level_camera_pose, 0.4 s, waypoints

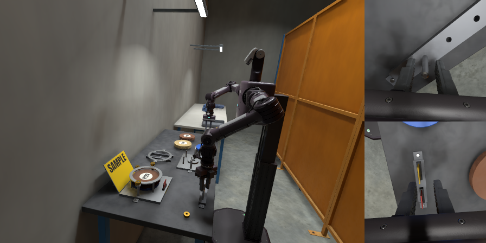R 269 468 1599, 0 100 0, -98 0 20, 25. L 158 571 842, 0 100 0, 83 0 55, 30. Base. Camera 624, 2 25 97, 100 -7 0
R567617650500600500402500520025 L539643461500600500583500555030 B500500500

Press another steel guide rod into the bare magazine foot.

L539643461500600500583500555003
